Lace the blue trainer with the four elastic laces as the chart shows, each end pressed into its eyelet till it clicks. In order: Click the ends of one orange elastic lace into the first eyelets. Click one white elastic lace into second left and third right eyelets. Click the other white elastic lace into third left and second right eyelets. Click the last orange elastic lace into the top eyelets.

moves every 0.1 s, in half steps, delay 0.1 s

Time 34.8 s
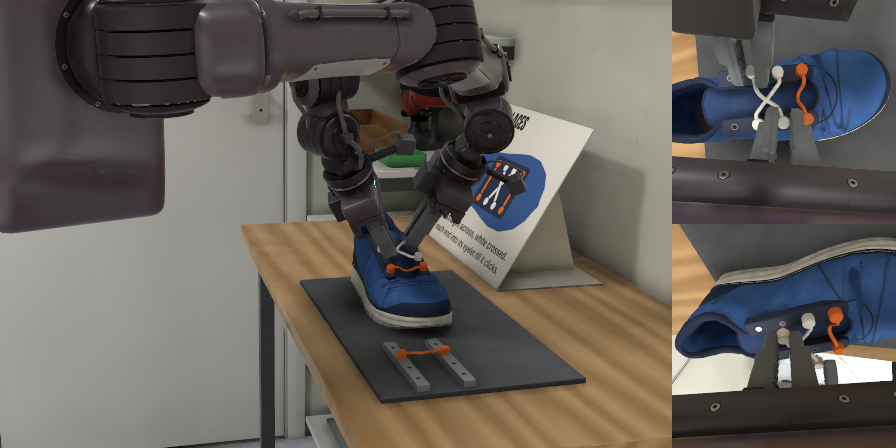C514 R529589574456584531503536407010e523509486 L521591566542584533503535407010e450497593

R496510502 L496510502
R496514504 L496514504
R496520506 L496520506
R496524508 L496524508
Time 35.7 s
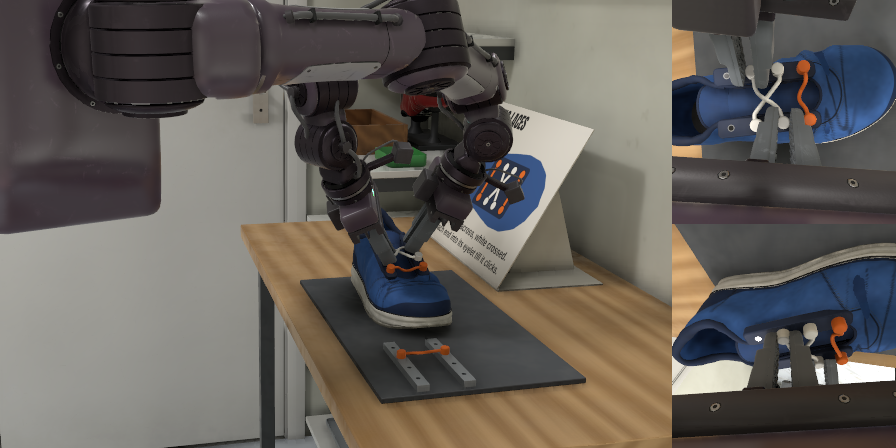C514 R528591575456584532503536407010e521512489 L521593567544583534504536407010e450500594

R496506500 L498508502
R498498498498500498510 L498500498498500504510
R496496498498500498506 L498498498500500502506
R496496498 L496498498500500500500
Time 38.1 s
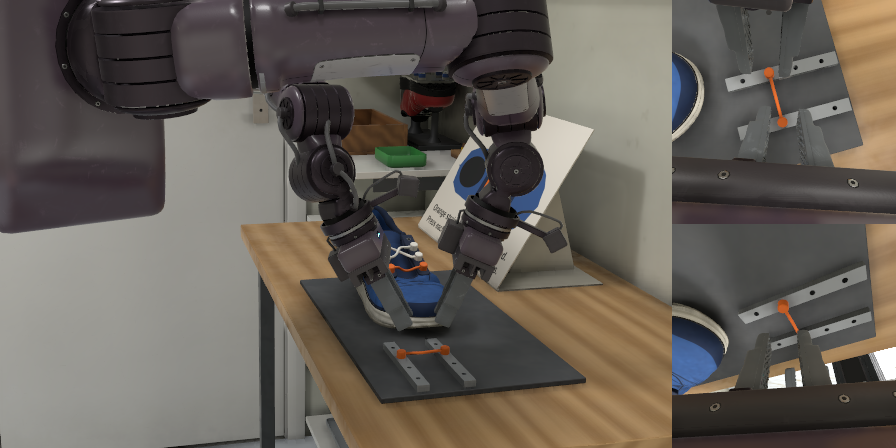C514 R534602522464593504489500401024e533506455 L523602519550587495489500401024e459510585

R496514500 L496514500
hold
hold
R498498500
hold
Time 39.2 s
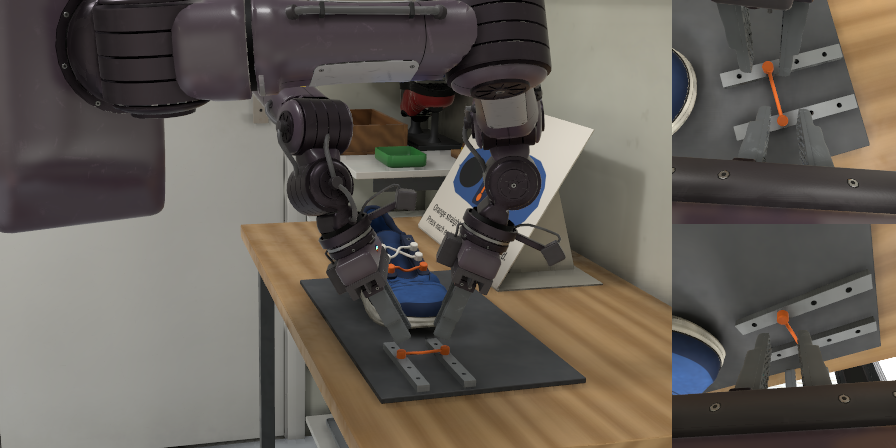C514 R534605523465593504489501401024e533508456 L522605519550586495489500401024e459513584

hold
R498512500498500500500 L500512500
R498526500 L502526500500502502500
R498528500 L500528500
R498522500 L500522500
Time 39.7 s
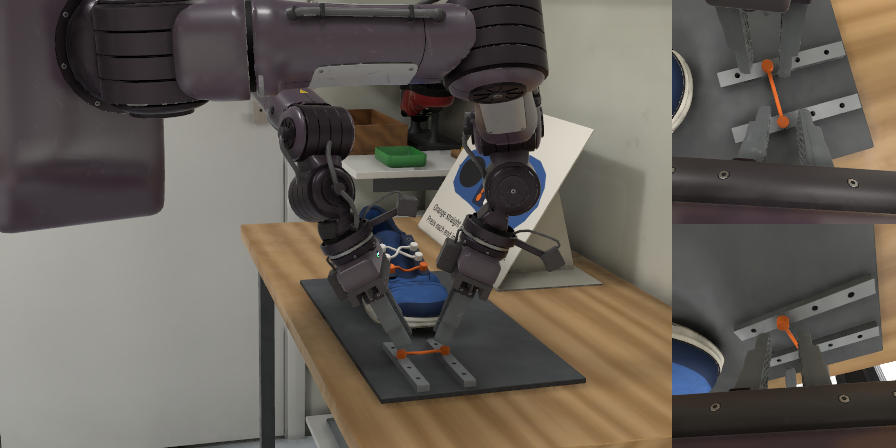C514 R534608522464593504489500401024e533510457 L523608519549587494488500401024e459514584

R496512500500500500500 L496514500
hold
hold
R498498500500500500476 L498498500500500500476
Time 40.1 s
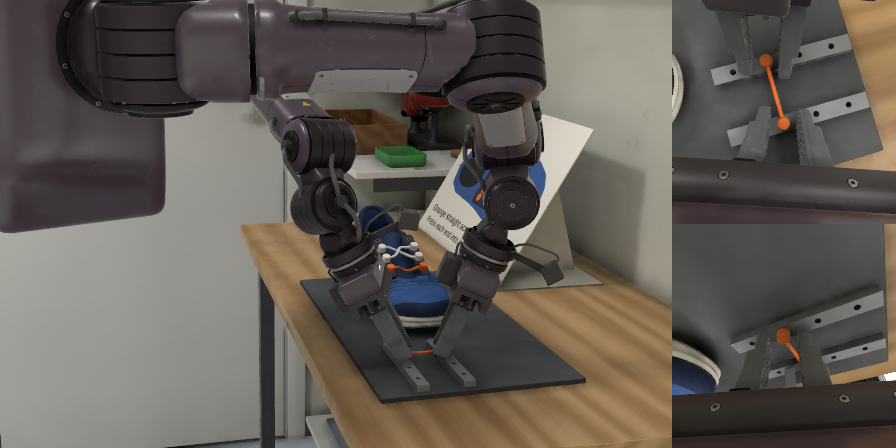C514 R534611522464593503489499401024e532512458 L523611519549587494488500401024e459516583

hold
hold
hold
hold
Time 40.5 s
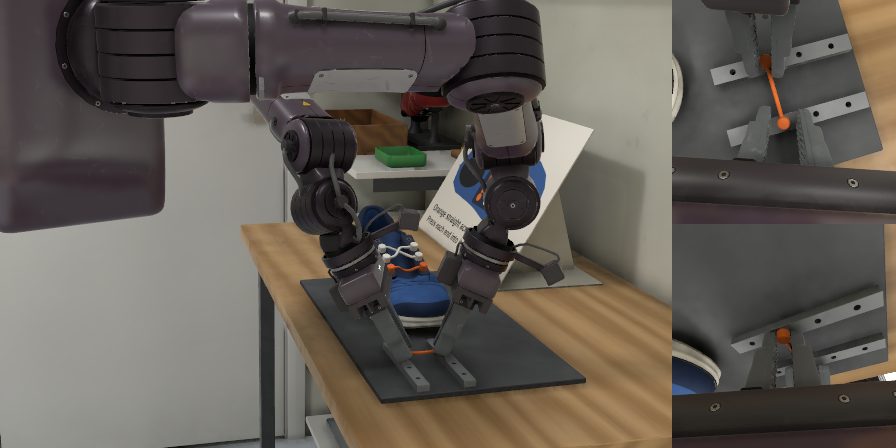C514 R534611522464593504489499401011e532512458 L523611519549587494488500401024e460516583

hold
hold
hold
R498496500 L498496502
R498482500 L498482502
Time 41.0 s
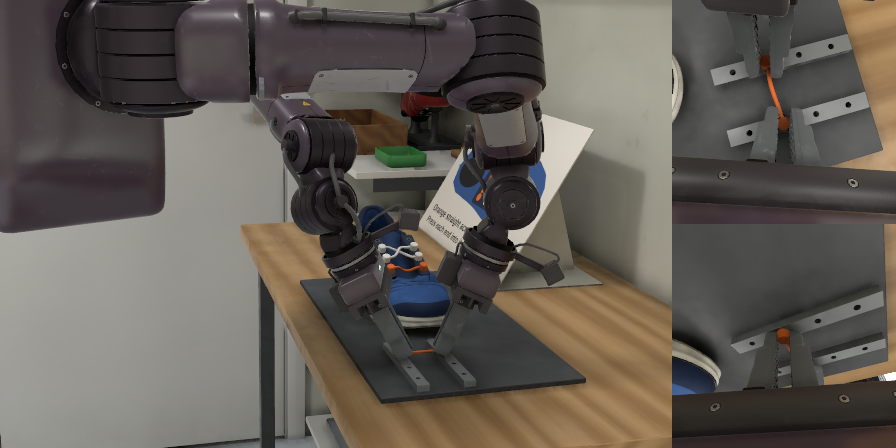C514 R534611522464593504489499401010e532512458 L523611519549587494488500401010e460516583

R496464502 L498464502
R496446504 L496446504
R495432510502498500500 L495432510502498500500
R492428532506496500500 L494430532506496500500
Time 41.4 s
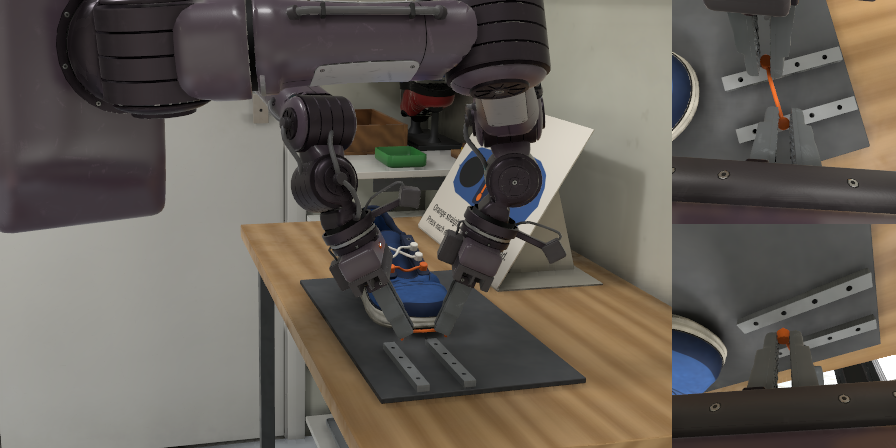C514 R534602523464593504489500401010e533508457 L523602520549587494488500401010e459512585

R491432554510496503500e492470528 L493434554510496501500e485452519
R488446575514494503500 L494446578514494503500e479454521
R487458591518492503500 L493458594518492503500e475460523
R486464597520492503500 L490464598520492503500
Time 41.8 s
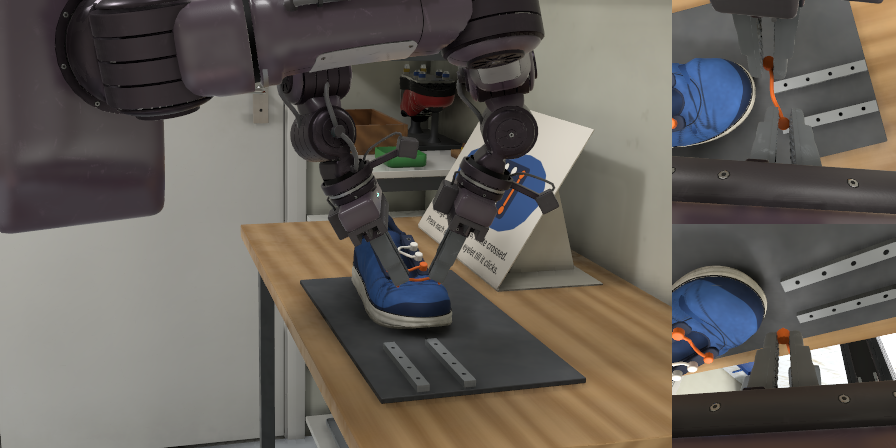C514 R533589536462592511493509401010e531502461 L522589533548588504492509401010e455502589

R486464597520492503500 L488466597520492503500
R485466595520492503500 L488466597520490503500
R485466593520492503500 L490466598520490503500
R487468591518494501500 L491468594520492503500
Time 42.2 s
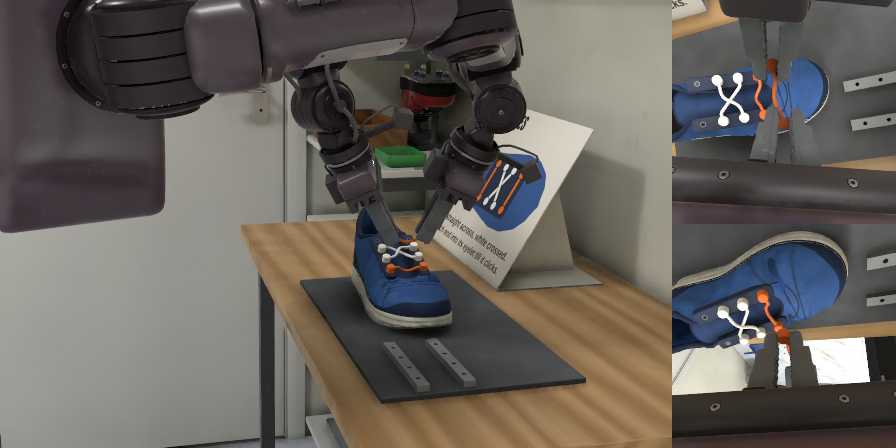C514 R530582558459589521499523403010e528501474 L521581555546587520499523403010e448495595

R487476585516494501500 L491476588518494503500
R488498567514494501500 L492498570512494503500
R491520548510498501500 L491520550508496500500
R494528528 L494528530504498500500e496508506
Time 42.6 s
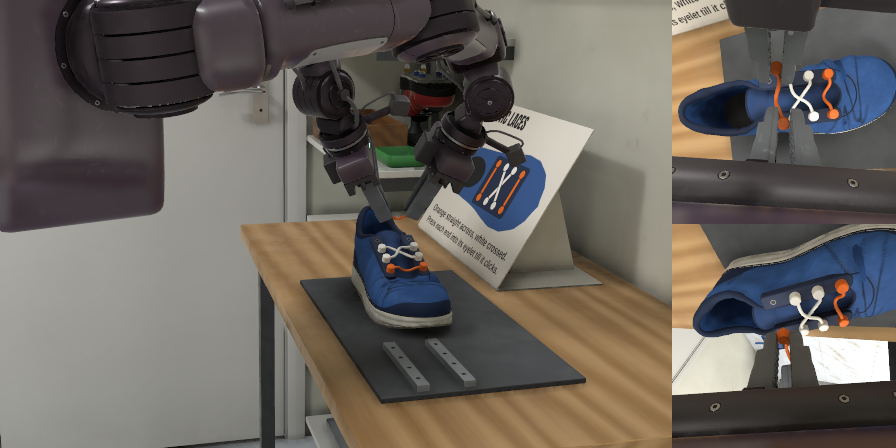C514 R528579576457585529503534406010e521503487 L519579573542585532503534406010e442492599

R495526512502500500500 L495526512e502512502
R496514502 L498514502e502510502
hold
hold
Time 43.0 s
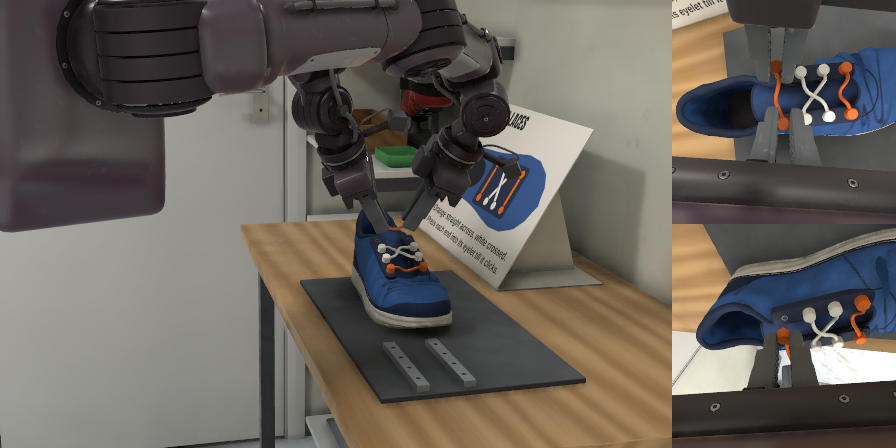C514 R528584579456585530503535406010e518507492 L519584576542585533503535406010e441493600

hold
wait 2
R496498494 L500498496
R496498492
hold
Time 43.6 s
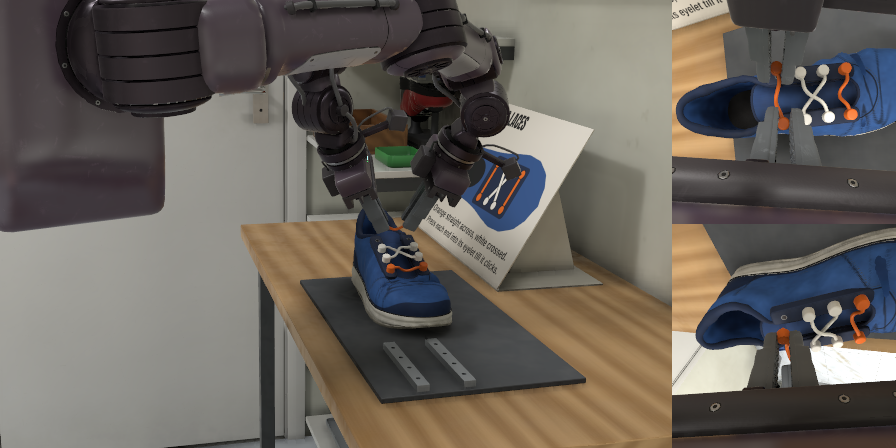C514 R528584579456585530503535406010e519507492 L519584576542585533503535406010e442493600

hold
hold
R496512500 L498510502
R494522504500502500500 L498520506502502500500
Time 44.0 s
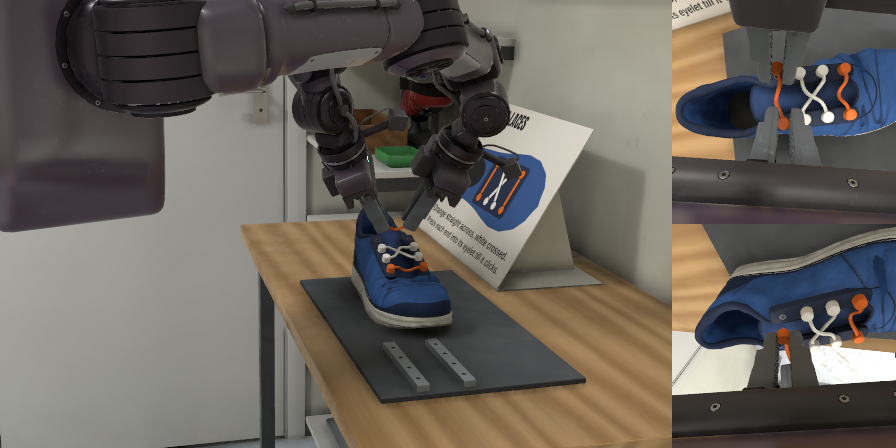C514 R528584579456585530503535406010e519507491 L519584576542585533503535406010e442493600

R494520506 L498520506
R496512502 L498512504
R496510500 L498510504
R496514502 L498516504
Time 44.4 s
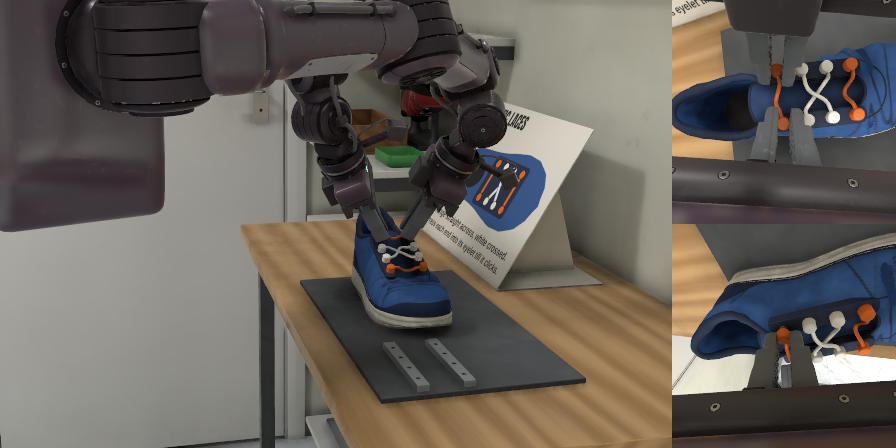C514 R527588580456585530502535406010e518509493 L519588577543584533502536407010e442495600

R496520504 L498520506
R496526506 L498524508
L498522506
R496518502 L498518504498500502500
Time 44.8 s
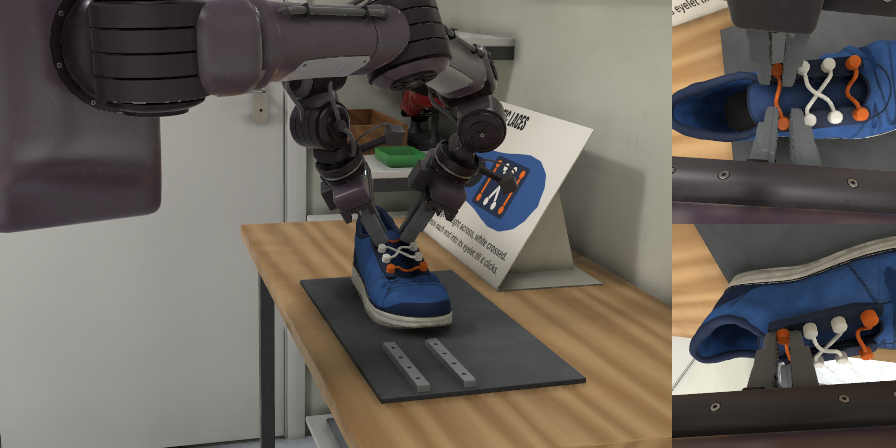C514 R527589581456584531502536407010e516511495 L519589578543584534502536407010e442497601

hold
hold
R496506498 L498508500
R498498496498500500510 L498500498498500502510
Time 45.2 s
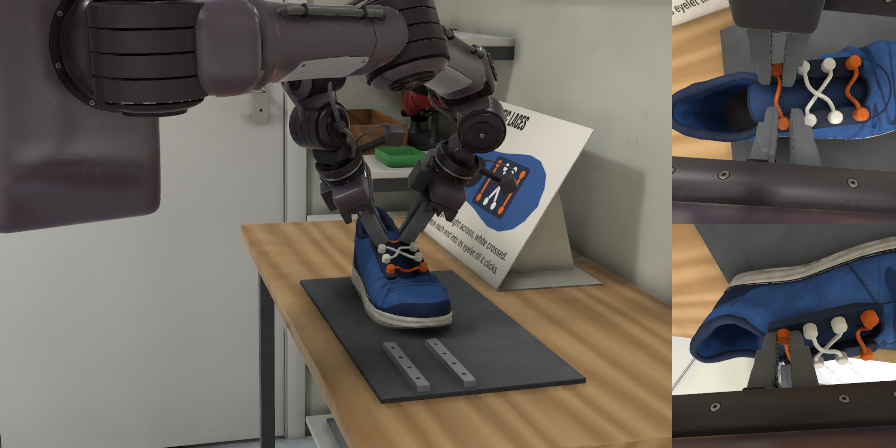C514 R527589581456584531502536407010e516511495 L519589578543584533503536407010e441497601

R498496494498500500506 L498498498500500502505
L498498498500500500500
L498498498
hold
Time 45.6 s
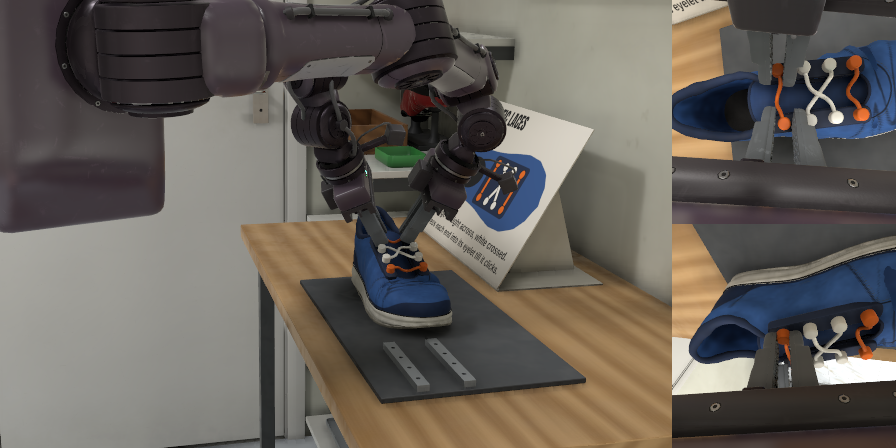C514 R527589581456585530502535406014e517510494 L519589578543584533503535407020e441496601

hold
R496496494 L498496496
R497482490 L500482492
R499466482500500500540 L501466486500500500540
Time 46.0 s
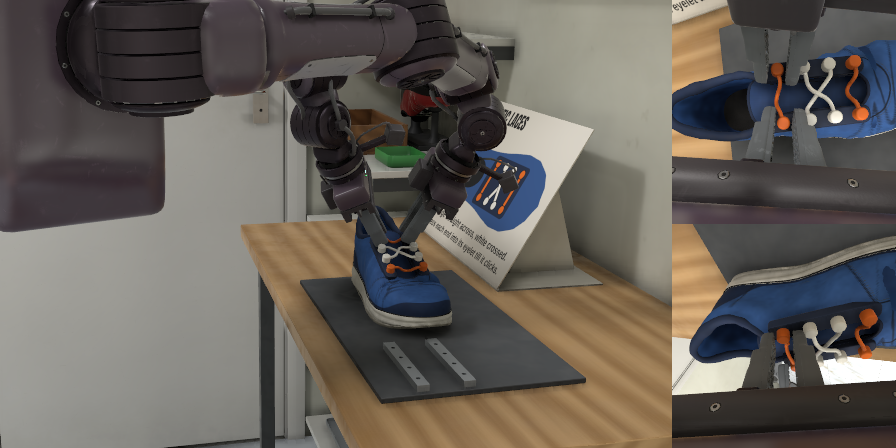C514 R527589580456585530502535406016e517510494 L518589578543584533502535406015e441496601

R502450468500500500540 L497452486500500500540
R501440456500500500540 L490442493500500500540
R497436440500500500540 L479438511500500500540
R494436428500500500540 L468440526500500500538
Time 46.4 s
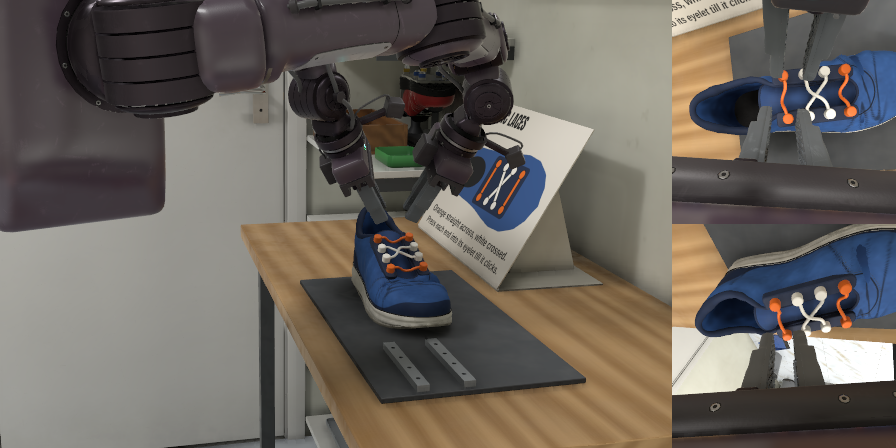C514 R528577573457585530502535406024e522504485 L517578576543584532502535406029e440492601

R494436422500500502529 L464442536
R494438422 L462444538e445476519
R496446430 L466452534e449476513
R495454440 L470460528e457478508
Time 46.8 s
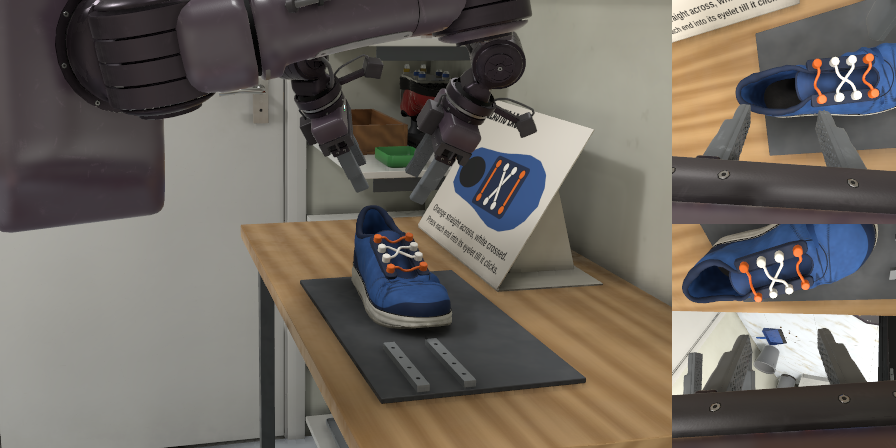C514 R527563557457585531502535406060e530497466 L510565584543584532502535406060e427486606

R497466456 L479470521e470478502
R498478470 L485480513e480482499
R497490484 L492490506
hold
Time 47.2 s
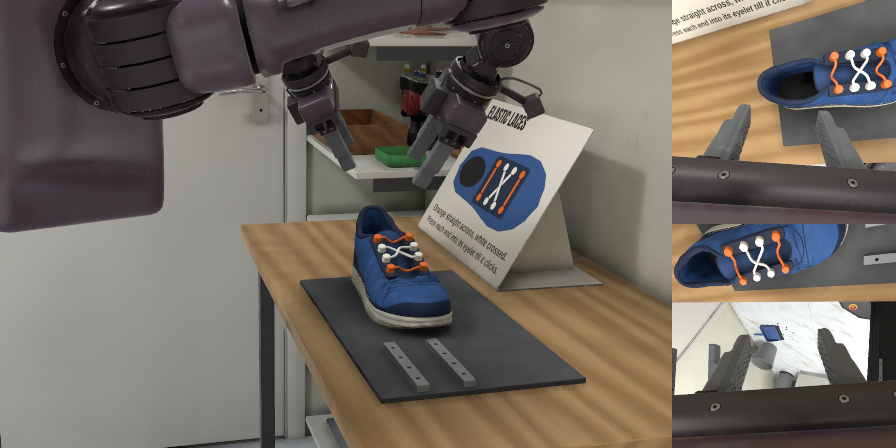C514 R527557548457585531502535406060e531494455 L506559588543584532502535406060e419481607

hold
hold
hold
hold
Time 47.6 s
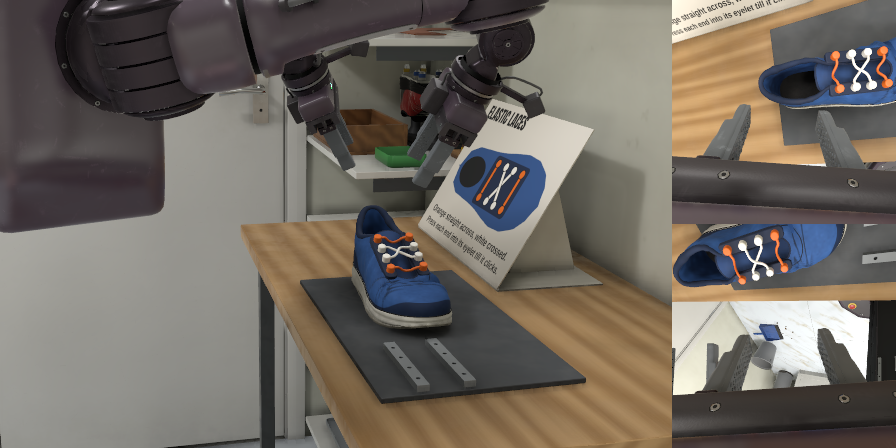C514 R527557548456585530502535406060e531494455 L506559589543584532502535406060e418480607

hold
hold
hold
hold
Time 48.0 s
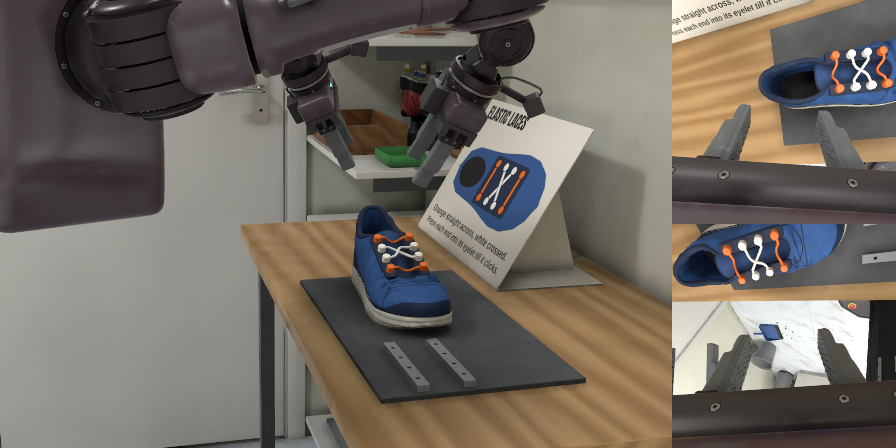C514 R527557548456585530502535406060e531494455 L506559589543584532502535406060e418480607

hold
hold
hold
hold
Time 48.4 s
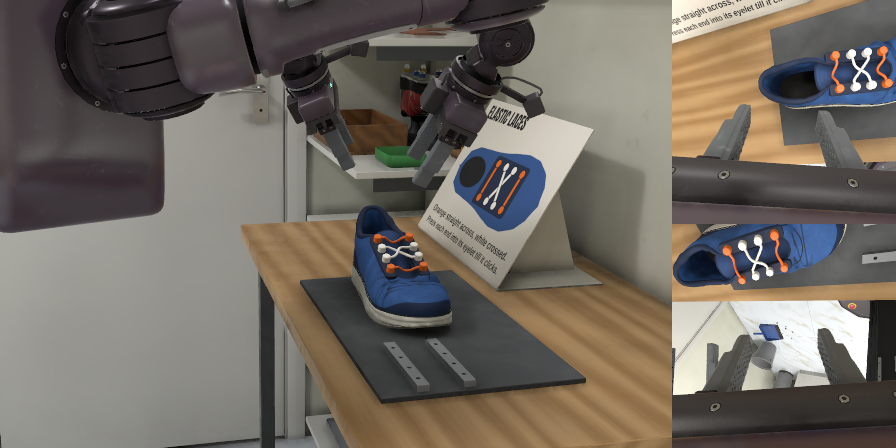C514 R527557548456585530502535406060e531494455 L506559589543584532502535406060e418480607

done
